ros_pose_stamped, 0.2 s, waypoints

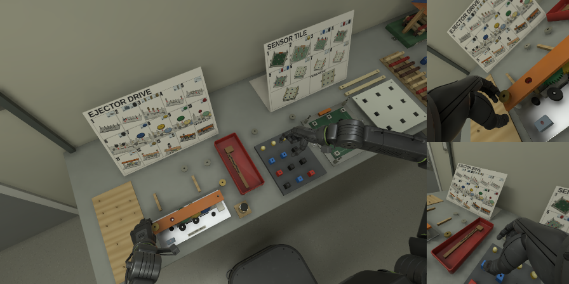R 529 -158 164, -8 49 -87, 98 17 0, 32, tips 13 9 105, 12 70 105, 5 36 62, -8 34 56, -18 33 50. L 486 374 81, 0 0 -100, -100 -1 0, 32, tips 11 -18 104, 19 -65 105, 5 -61 105, -9 -34 55, -18 -33 50. Base. Camera 345 216 940, 37 -18 -91, -44 -90 0
right_pose: {position: {x: 0.5294, y: -0.1575, z: 0.1635}, orientation: {x: -0.621, y: -0.740, z: -0.167, w: 0.196}}
right_gripper: {position: 0.0317}
right_thumb: {thumb_x: 0.0129, thumb_y: 0.0087, thumb_z: 0.1045}
right_index: {index_x: 0.0120, index_y: 0.0696, index_z: 0.1054}
right_middle: {middle_x: 0.0052, middle_y: 0.0364, middle_z: 0.0621}
right_ring: {ring_x: -0.0083, ring_y: 0.0337, ring_z: 0.0555}
right_little: {little_x: -0.0180, little_y: 0.0330, little_z: 0.0497}
left_pose: {position: {x: 0.4860, y: 0.3736, z: 0.0811}, orientation: {x: -0.710, y: 0.704, z: 0.001, w: 0.002}}
left_gripper: {position: 0.0325}
left_thumb: {thumb_x: 0.0111, thumb_y: -0.0182, thumb_z: 0.1043}
left_index: {index_x: 0.0194, index_y: -0.0653, index_z: 0.1054}
left_middle: {middle_x: 0.0052, middle_y: -0.0612, middle_z: 0.1048}
left_ring: {ring_x: -0.0085, ring_y: -0.0336, ring_z: 0.0554}
left_little: {little_x: -0.0183, little_y: -0.0328, little_z: 0.0495}
base: {forward: 0.0000, left: 0.0000, turn_left: 0.000}

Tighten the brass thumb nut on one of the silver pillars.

right_pose: {position: {x: 0.5294, y: -0.1583, z: 0.1635}, orientation: {x: -0.621, y: -0.740, z: -0.168, w: 0.197}}
right_gripper: {position: 0.0323}
right_thumb: {thumb_x: 0.0130, thumb_y: 0.0087, thumb_z: 0.1046}
right_index: {index_x: 0.0120, index_y: 0.0697, index_z: 0.1054}
right_middle: {middle_x: 0.0052, middle_y: 0.0364, middle_z: 0.0622}
right_ring: {ring_x: -0.0084, ring_y: 0.0336, ring_z: 0.0556}
right_little: {little_x: -0.0177, little_y: 0.0326, little_z: 0.0493}
left_pose: {position: {x: 0.4822, y: 0.3440, z: 0.0808}, orientation: {x: -0.708, y: 0.706, z: 0.003, w: -0.001}}
left_gripper: {position: 0.0298}
left_thumb: {thumb_x: 0.0118, thumb_y: -0.0184, thumb_z: 0.1046}
left_index: {index_x: 0.0202, index_y: -0.0608, index_z: 0.1049}
left_middle: {middle_x: 0.0052, middle_y: -0.0611, middle_z: 0.1047}
left_ring: {ring_x: -0.0086, ring_y: -0.0338, ring_z: 0.0549}
left_little: {little_x: -0.0181, little_y: -0.0328, little_z: 0.0496}
base: {forward: -0.0001, left: -0.0001, turn_left: 0.000}
